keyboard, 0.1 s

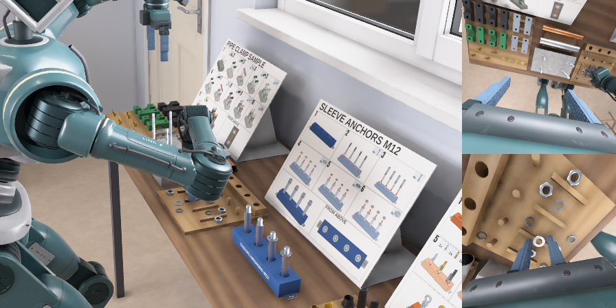R -67 757 1373, 0 100 -1, -32 -1 -95, 30. L -188 459 1645, 0 100 0, 40 0 -92, 110. Base. Camera 1547, 1 42 91, 100 -4 0

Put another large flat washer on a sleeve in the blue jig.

R> x30
